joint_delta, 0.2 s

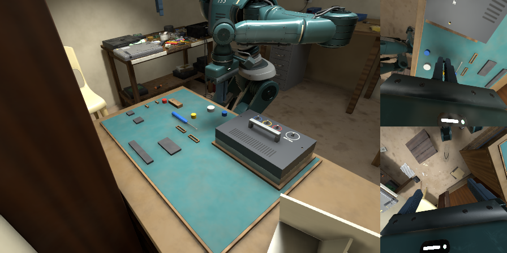R joints 139 52 -109 113 -55 97 -121, 357 -215 308, 0 0 -100, 0 100 0, 110. L joints 87 108 -84 128 -88 91 141, 264 443 120, 1 0 -100, 86 51 1, 6. Torso joints 357. Base. Camera 501 1058 477, -16 -80 -58, -97 24 -6

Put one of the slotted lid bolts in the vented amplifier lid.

L492572513476509504574495 B500500500
